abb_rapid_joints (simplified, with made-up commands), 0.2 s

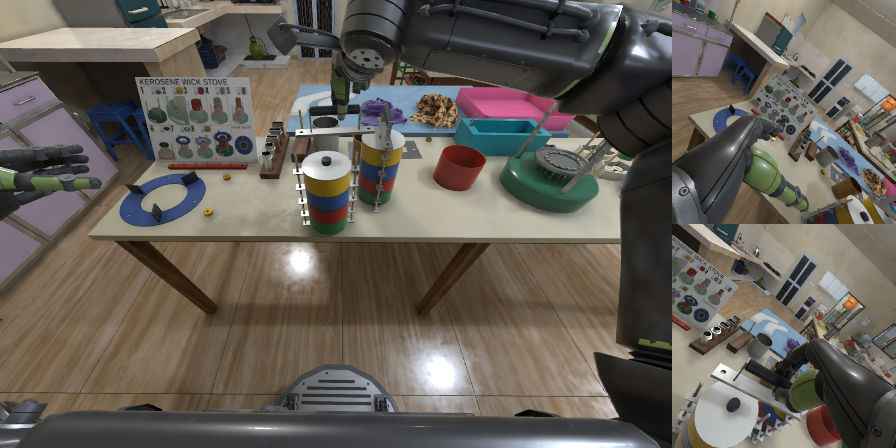R joints 115 21 -91 95 62 -76 76, 568 -1 352, 32 6 -95, 95 6 32, 12, tips 15 33 124, 24 59 126, 6 60 125, -10 43 56, -22 42 51. L joints 1 46 58 139 72 -85 88, 370 380 347, 69 -65 -31, -68 -74 4, 96, tips 15 12 123, 21 -106 124, 4 -106 125, -13 -107 122, -28 -104 102. Torso joints 338. Base. Camera 99 4 543, 65 1 -76, 1 -100 0
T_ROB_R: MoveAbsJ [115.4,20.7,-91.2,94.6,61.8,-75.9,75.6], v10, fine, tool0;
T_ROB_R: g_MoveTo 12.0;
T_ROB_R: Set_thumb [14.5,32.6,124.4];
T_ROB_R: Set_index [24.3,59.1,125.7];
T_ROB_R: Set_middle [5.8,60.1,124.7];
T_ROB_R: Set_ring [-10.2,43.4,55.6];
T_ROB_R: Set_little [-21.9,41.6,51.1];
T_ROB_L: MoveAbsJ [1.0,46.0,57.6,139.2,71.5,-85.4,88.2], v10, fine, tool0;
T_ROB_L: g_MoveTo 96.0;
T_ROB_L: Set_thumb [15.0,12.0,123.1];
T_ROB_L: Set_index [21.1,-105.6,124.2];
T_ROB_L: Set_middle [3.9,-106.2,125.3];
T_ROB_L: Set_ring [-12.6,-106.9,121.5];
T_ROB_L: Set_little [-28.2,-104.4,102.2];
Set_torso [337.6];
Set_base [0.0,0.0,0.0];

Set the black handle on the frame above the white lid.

T_ROB_R: MoveAbsJ [113.1,18.6,-92.8,95.1,58.8,-74.7,79.2], v200, fine, tool0;
T_ROB_R: g_MoveTo 0.0;
T_ROB_R: Set_thumb [17.6,54.7,116.6];
T_ROB_R: Set_index [22.0,47.5,121.6];
T_ROB_R: Set_middle [5.4,51.3,120.5];
T_ROB_R: Set_ring [-10.3,43.7,55.3];
T_ROB_R: Set_little [-21.5,41.6,51.1];
T_ROB_L: MoveAbsJ [1.0,46.1,57.5,139.4,71.5,-85.5,88.4], v10, fine, tool0;
Set_base [0.1,0.0,0.0];
